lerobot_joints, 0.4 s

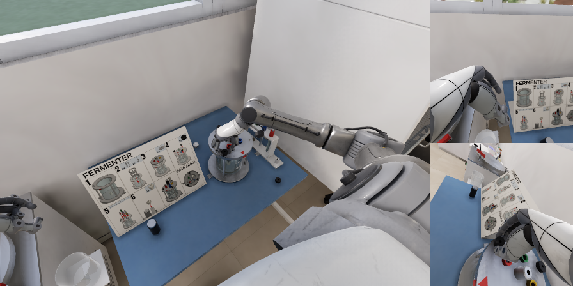R joints 12 59 -22 105 81 -60 -38, 540 -381 968, -1 0 -100, 50 87 -1, 18, tips 16 35 133, 25 70 135, 7 68 134, -11 44 66. L joints 50 80 -85 134 4 -41 132, 537 202 1123, 12 -56 -82, -98 -20 0, 18, tips 16 -27 122, 18 -75 123, 7 -47 80, -11 -43 71. Torso joints 920. Base. Head -34 48. Camera 120 -45 1617, 55 -37 -75, -56 -83 0
{"right_j1.pos": 12.5, "right_j2.pos": 58.9, "right_j3.pos": -22.2, "right_j4.pos": 104.7, "right_j5.pos": 80.9, "right_j6.pos": -60.5, "right_j7.pos": -38.3, "right_grip.pos": 17, "right_thumb_x.pos": 16.0, "right_thumb_y.pos": 35.0, "right_thumb_z.pos": 133.5, "right_index_x.pos": 25.4, "right_index_y.pos": 69.9, "right_index_z.pos": 135.1, "right_middle_x.pos": 6.6, "right_middle_y.pos": 68.4, "right_middle_z.pos": 134.3, "right_ring_x.pos": -10.7, "right_ring_y.pos": 43.7, "right_ring_z.pos": 66.3, "left_j1.pos": 49.9, "left_j2.pos": 80.1, "left_j3.pos": -85.3, "left_j4.pos": 134.4, "left_j5.pos": 3.7, "left_j6.pos": -41.5, "left_j7.pos": 132.3, "left_grip.pos": 17, "left_thumb_x.pos": 15.8, "left_thumb_y.pos": -27.0, "left_thumb_z.pos": 122.4, "left_index_x.pos": 17.6, "left_index_y.pos": -74.8, "left_index_z.pos": 123.3, "left_middle_x.pos": 7.0, "left_middle_y.pos": -47.2, "left_middle_z.pos": 80.0, "left_ring_x.pos": -10.6, "left_ring_y.pos": -43.3, "left_ring_z.pos": 71.2, "t1.pos": 920.4, "forward.pos": 0.0, "left.pos": 0.0, "turn_left.pos": 0.0, "pan.pos": -33.9, "tilt.pos": 48.0}

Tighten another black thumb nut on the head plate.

{"right_j1.pos": 0.9, "right_j2.pos": 44.1, "right_j3.pos": -15.9, "right_j4.pos": 116.6, "right_j5.pos": 29.1, "right_j6.pos": -64.8, "right_j7.pos": 22.9, "right_grip.pos": 3, "right_thumb_x.pos": 17.0, "right_thumb_y.pos": 52.0, "right_thumb_z.pos": 127.5, "right_index_x.pos": 24.3, "right_index_y.pos": 60.3, "right_index_z.pos": 132.1, "right_middle_x.pos": 6.5, "right_middle_y.pos": 59.8, "right_middle_z.pos": 131.3, "right_ring_x.pos": -10.7, "right_ring_y.pos": 44.8, "right_ring_z.pos": 61.5, "left_j1.pos": 50.0, "left_j2.pos": 80.1, "left_j3.pos": -85.4, "left_j4.pos": 134.3, "left_j5.pos": 3.9, "left_j6.pos": -41.4, "left_j7.pos": 132.2, "left_grip.pos": 17, "left_thumb_x.pos": 16.1, "left_thumb_y.pos": -27.1, "left_thumb_z.pos": 122.4, "left_index_x.pos": 17.9, "left_index_y.pos": -74.6, "left_index_z.pos": 123.4, "left_middle_x.pos": 7.0, "left_middle_y.pos": -47.2, "left_middle_z.pos": 80.1, "left_ring_x.pos": -10.6, "left_ring_y.pos": -43.9, "left_ring_z.pos": 71.1, "t1.pos": 919.8, "forward.pos": 0.0, "left.pos": 0.0, "turn_left.pos": 0.0, "pan.pos": -33.9, "tilt.pos": 48.0}
